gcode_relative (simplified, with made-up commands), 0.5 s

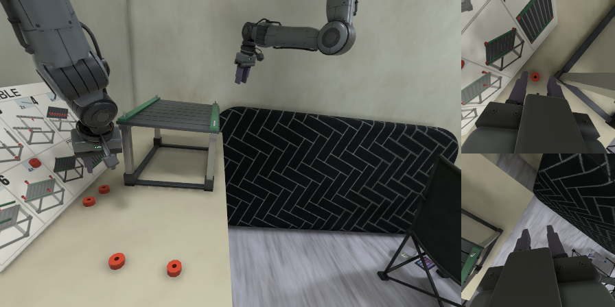R 374 -313 303, 20 -10 -98, -1 -100 10, 36. L 278 363 88, 46 -13 -88, -26 -96 0, 42. Base. Camera -288 524 381, 57 -71 -40, -74 -66 12

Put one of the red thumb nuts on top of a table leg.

T2 G91 G1 X0.5 Y2.1 Z-36.2
